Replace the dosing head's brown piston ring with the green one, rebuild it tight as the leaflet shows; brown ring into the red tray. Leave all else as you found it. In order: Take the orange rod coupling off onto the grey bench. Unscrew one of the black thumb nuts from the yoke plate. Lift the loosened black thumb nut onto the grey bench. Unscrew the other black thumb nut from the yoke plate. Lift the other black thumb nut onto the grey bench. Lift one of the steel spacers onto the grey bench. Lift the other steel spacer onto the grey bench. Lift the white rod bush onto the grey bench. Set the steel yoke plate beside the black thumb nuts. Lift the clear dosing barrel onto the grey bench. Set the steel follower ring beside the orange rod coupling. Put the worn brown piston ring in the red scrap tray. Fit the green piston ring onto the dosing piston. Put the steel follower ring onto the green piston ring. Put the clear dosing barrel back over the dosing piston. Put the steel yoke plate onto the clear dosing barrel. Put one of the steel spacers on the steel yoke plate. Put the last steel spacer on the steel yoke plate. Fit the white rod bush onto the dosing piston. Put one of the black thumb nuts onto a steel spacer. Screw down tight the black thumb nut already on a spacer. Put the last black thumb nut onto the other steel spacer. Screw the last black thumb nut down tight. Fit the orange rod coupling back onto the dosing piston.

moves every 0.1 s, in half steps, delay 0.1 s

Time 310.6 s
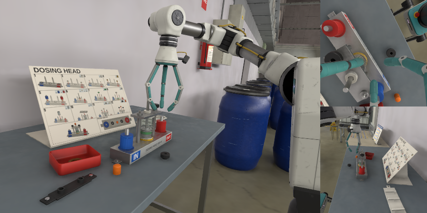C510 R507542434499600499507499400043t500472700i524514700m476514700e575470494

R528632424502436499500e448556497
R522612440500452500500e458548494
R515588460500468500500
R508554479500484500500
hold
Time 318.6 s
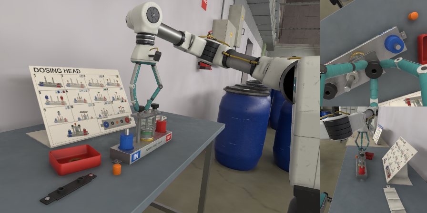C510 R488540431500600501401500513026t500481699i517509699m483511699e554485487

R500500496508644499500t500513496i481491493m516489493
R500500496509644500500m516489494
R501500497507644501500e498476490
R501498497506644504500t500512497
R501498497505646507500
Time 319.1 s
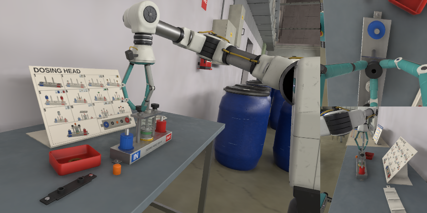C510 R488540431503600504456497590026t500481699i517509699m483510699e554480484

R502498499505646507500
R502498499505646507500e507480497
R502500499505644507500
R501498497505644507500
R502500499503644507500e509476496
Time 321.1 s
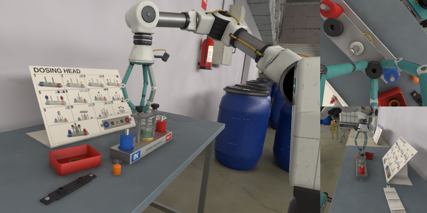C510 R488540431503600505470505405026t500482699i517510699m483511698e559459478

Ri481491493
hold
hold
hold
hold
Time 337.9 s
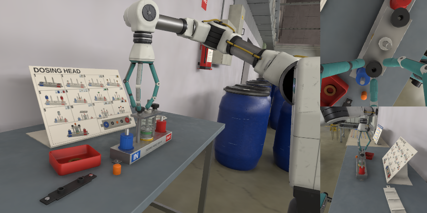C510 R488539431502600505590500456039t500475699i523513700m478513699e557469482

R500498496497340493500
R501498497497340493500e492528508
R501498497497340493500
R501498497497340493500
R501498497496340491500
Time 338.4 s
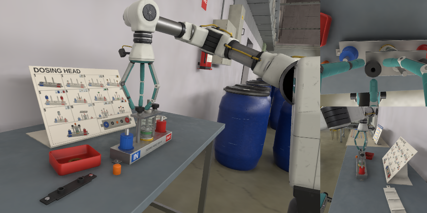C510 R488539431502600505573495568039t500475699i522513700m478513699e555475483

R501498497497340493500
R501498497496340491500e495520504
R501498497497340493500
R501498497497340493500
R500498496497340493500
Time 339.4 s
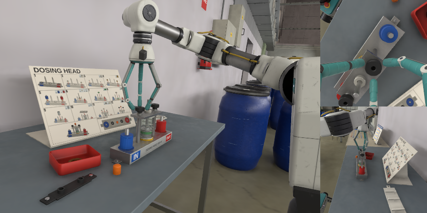C510 R488539431503600505404501529039t500475699i522513700m478513699e553482484

R500506496498412496500
hold
hold
R501498497
hold
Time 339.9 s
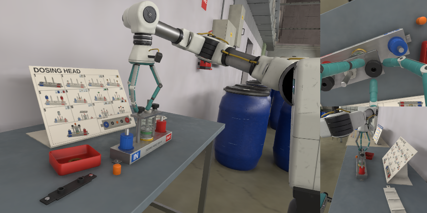C510 R488540431502600505402503480039t500475699i522513700m478513699e552483484

hold
R501498497
hold
Rt500505500i495497500m504498500
R501498497500502500500
Rt500505500
R501498497500504500500t500501500i499499499m504498500
R501498497500504500500
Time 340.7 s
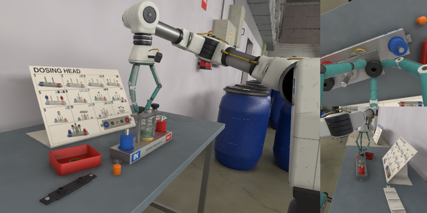C510 R488540431502600505402503481030t500479700i519511700m481511699e553483484

R501498497500506500500m503498501
R500498496501530502500m499500500e504490500
R500498496502570504500t500506498i493496498m506497498
R500498496502610505500t500511497i487493496m512493495
R501498497503634507500t500515495i482491494m517489493
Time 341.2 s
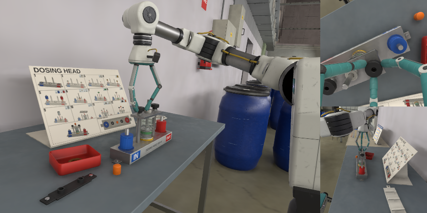C510 R488540431503600505400502503028t500479699i519510699m484510699e553481484

R501498497503644507500
R499496498505648507500
R499496498505648507500t500513496e505480498
R499496498505648507500
R499496498504648509500
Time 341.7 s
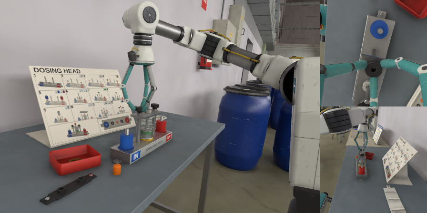C510 R488540431503600505447498585026t500480699i517510699m484509699e554477484

R499496498504648509500e511478500
R499496498504648509500
R499496498505648507500e508472494
R499498498505648507500
R499496498505648507500
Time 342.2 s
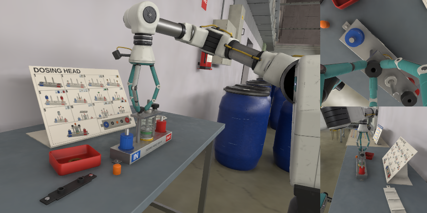C510 R488540431503600504535495594026t500480699i517510699m484509699e555474483

R499496498506648508500
R499496498506648508500e509472492
R500496500506650508500
R500496500505650507500
R500496500503648507500e510468489
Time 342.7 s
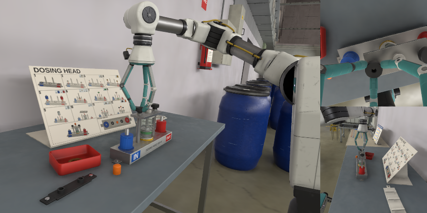C510 R488541431503600505598497519026t500481698i517511699m484510699e557468481

R500496500503648507500
R500496500505648507500
R502496499505648507500
R502496499505648507500
R502496499505648507500e510464483
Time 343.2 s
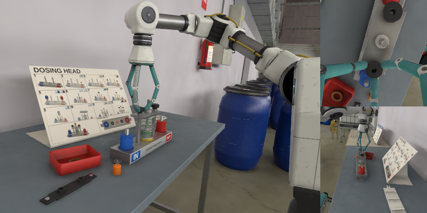C510 R488541431503600504560502420026t500481698i517511699m484510699e559461479

R502496499505648507500
R501496497505648507500
R501496497505648507500
R501496497505648507500
R501496497504624505500
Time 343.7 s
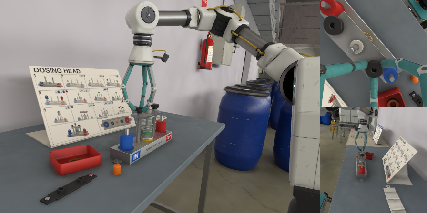C510 R488541431502600505472505404026t500481698i517511699m484510699e561455475

R501496497502580504500
hold
R501496497501514502500t500512497i482492494m516488494
hold
hold
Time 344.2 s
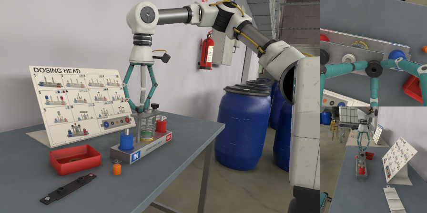C510 R488541431502600504426505433026t500481699i517510699m484509699e562451473

hold
R501494497500498500500t500509497i487493495m513492495
R501492497500488500500t500503499i496498499m504497499
R501488497499450498500t500499500i501500500m499500500e498508505
R501486497498406495500t500499500i501501500m499501500
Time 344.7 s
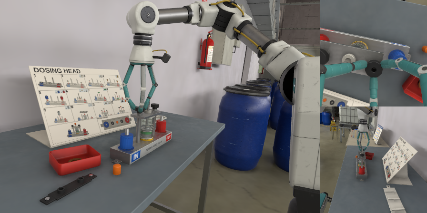C510 R488540431502600504428505431027t500480699i518511699m483509699e562451473

R501488497497372493500t500498500i501500500m499501500
R501494497497356493500t500498500i502501500m499501500
R502498499497350493500t500496500i503501500m497502500
R501498497497348493500
R501498497497348493500m497502500e490534517
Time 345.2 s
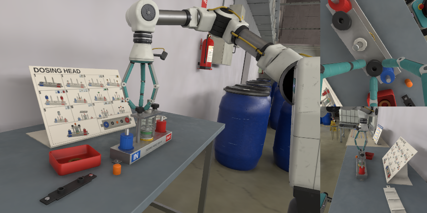C510 R488539431503600504518504402036t500475699i521513700m480512699e560458477

R501498497497348493500t500499500i501500500
R501498497498348495500
R500498496498348495500
R501498497498348495500
R501498497497348493500
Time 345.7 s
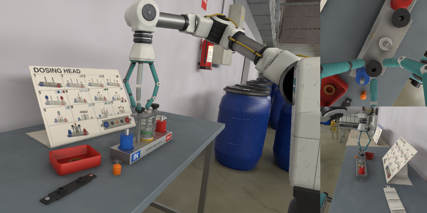C510 R488539431502600505590500457038t500474699i522513700m478513699e558463480

R501498497497350493500e492530512
R501498497497350493500
R501498497497350493500
R500498496497348493500
R501498497497348493500
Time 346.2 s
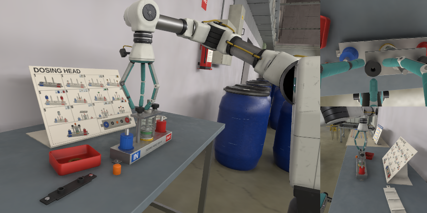C510 R488539431503600505583495556038t500474699i522513700m478513699e557469482

R499498498497348493500e492528508
R501498497497348493500
R501498497497348493500
R501498497497348493500
R501498497497348493500e496522506
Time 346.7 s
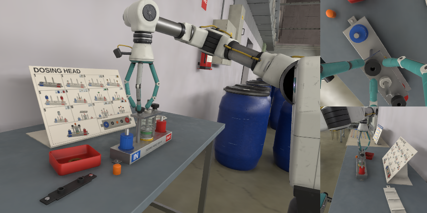C510 R488539431502600505482496598038t500474699i522513700m478513699e554476483

R501504497497348493500
R501508497497356493500
R501508497498396495500
R500504496498440496500
hold
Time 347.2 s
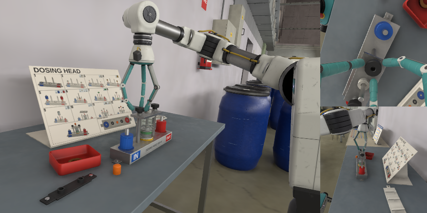C510 R488540431502600505416499554038t500474699i522513700m478513699e554480484

hold
hold
hold
R501498497500502500500t500504500i495497500m504498500
hold
R501498497500504500500t500504500m504498500
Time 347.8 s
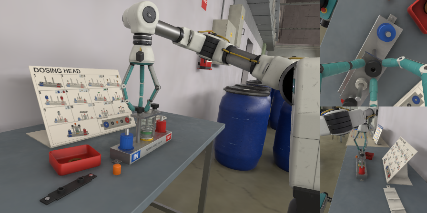C510 R488540431503600505413500549033t500477699i520511700m480512699e553480484

Rt500499500i499500500m504498500
R501498497501506502500t500499500m504498500
R501498497501512502500t500501500i498499499m501499500
R501498497502548504500t500508498i490494497m508495497
R501498497502590504500t500511497i486492495m512493495e504486498
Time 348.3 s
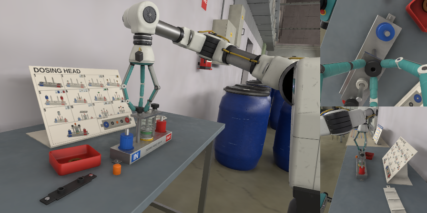C510 R488540431502600505417499556029t500478699i518510699m483510699e553480484

R501498497502622505500t500509497i488494496m510493496
R501496497503638507500t500510497i486494495m512492495
R500496496505642507500t500512497i483493495m514490495
R498498496505644507500i483493494e507478497
R498496496503644507500
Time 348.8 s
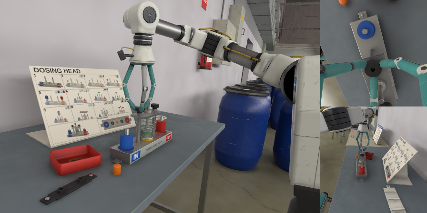C510 R488540431503600505492495600026t500479699i516509699m484510699e554476483

R499496498503644507500t500511497m515490494
R499496498503644507500t500512496i483490493m518489493
R499496498505644507500t500514496i480489492m520488492
R499496498505644507500t500516495i478488491m522486491e508474494
R499496498506644508500
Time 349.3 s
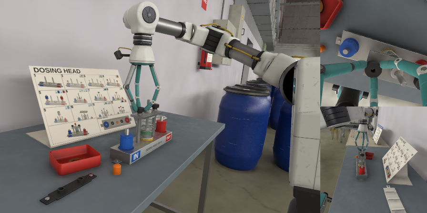C510 R488540431503600504579495561026t500480698i516510699m484510699e556472482

R499496498506644508500
R499496498506644508500
R499496498505644507500e509472490
R500496500503642507500
R500496500505630507500
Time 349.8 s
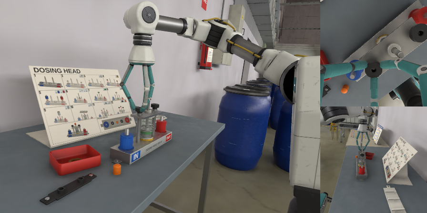C510 R488540431503600504597498476026t500481698i516510699m484511699e557467481

R500496500505616507500
R500496500504602505500
R500496500504592505500i476488490m520485491e505480491
R500496500504586505500
R500496500504584505500
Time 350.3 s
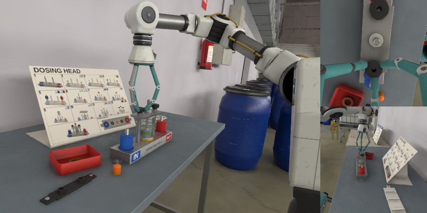C510 R488540431503600504554502416026t500481698i517510699m485512699e559463479

R500496500504582505500t500514496i475490491m519484492
R500496500502580504500e507480490
R502496499502566504500i474492490m518482492
R502496499501550502500i473493490m517481492
R502496499503536501500i472494490m516480492
